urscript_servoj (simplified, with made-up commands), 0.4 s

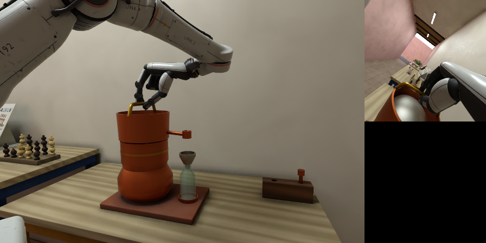R joints -9 38 67 -61 -141 122, 546 297 354, -33 47 -82, -46 67 58, 5, tips 21 49 176, 34 75 178, 8 76 177, -14 61 79, -31 59 72. Torso joints 413. Camera 204 -403 371, 58 80 -12, 81 -59 -2
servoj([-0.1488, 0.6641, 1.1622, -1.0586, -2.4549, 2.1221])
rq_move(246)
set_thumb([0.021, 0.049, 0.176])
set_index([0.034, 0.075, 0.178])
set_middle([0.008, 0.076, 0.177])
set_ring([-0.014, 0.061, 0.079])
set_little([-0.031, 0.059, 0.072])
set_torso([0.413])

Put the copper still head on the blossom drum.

servoj([-0.1502, 0.6660, 1.1678, -1.0713, -2.4426, 2.1059])
rq_move(255)
set_thumb([0.026, 0.089, 0.159])
set_index([0.029, 0.057, 0.170])
set_middle([0.007, 0.060, 0.168])
set_ring([-0.014, 0.062, 0.079])
